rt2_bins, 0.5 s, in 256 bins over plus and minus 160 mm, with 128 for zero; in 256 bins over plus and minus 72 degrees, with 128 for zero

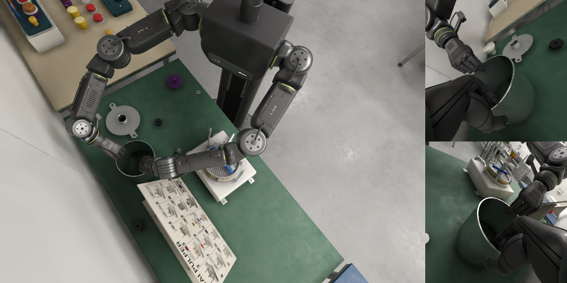R 589 -245 875, 0 -1 -100, -11 99 -1, 14, tips 12 21 104, 13 57 106, 5 37 62, -8 34 56, -18 33 50. L 573 -92 873, 0 1 -100, -11 99 1, 13, tips 12 -21 104, 12 -58 105, 6 -36 62, -8 -34 55, -18 -33 50. Base. Camera 711 188 1844, -35 -12 -93, -49 87 7

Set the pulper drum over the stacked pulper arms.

0 128 128 128 128 128 128 248 128 134 128 128 121 128 128 128 128 128 128 128 128 128 128 128 128 128 128 128 128 254 128 121 128 129 137 128 128 128 128 128 128 128 128 128 128 128 128 128
